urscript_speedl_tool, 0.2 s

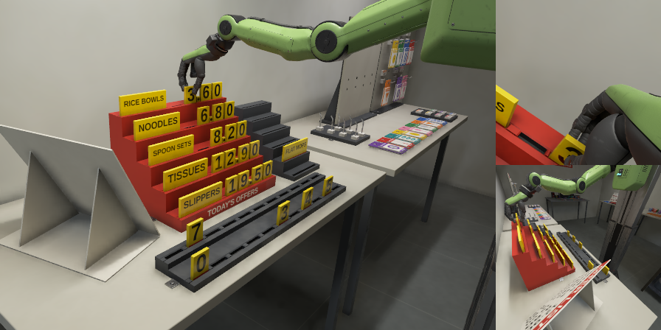R -155 239 1204, -13 99 1, -82 -11 57, 18, tips 15 30 125, 24 63 125, 7 64 126, -10 41 61. Base. Camera 526, 2 36 93, 100 -7 0

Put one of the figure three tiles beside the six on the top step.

speedl(in_tool([0.000, 0.000, 0.000, 0.00, 0.00, 0.00]), a=5)
rq_move(205)
set_thumb([0.000, 0.000, 0.000])
set_index([0.000, 0.000, 0.000])
set_middle([0.000, -0.002, -0.005])
set_ring([0.000, -0.007, 0.014])
set_base([0.000, 0.000, 0.00])
